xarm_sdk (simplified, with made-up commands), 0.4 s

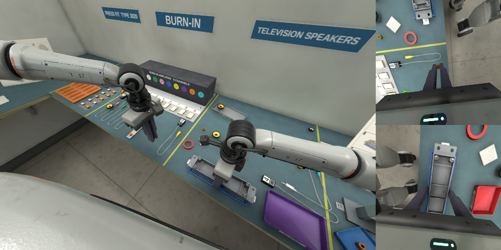R 360 -39 33, 0 0 -100, 97 -24 0, 72. L 400 259 112, 0 0 -100, -98 22 0, 11. Base. Camera 145 24 532, 64 21 -74, 31 -95 0
right.set_servo_cartesian([359.6, -39.0, 32.9, -180.0, -0.1, 76.4])
right.set_gripper_position(475)
left.set_servo_cartesian([400.3, 259.2, 112.3, -179.7, -0.1, -102.5])
left.set_gripper_position(73)
base.move(0.0, 0.0, 0.0)

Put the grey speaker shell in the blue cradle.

right.set_servo_cartesian([358.8, -39.1, 36.4, -180.0, 0.1, 76.4])
right.set_gripper_position(480)
left.set_servo_cartesian([400.3, 259.3, 112.2, -179.7, 0.0, -102.5])
left.set_gripper_position(56)
base.move(-0.1, 0.0, 0.0)
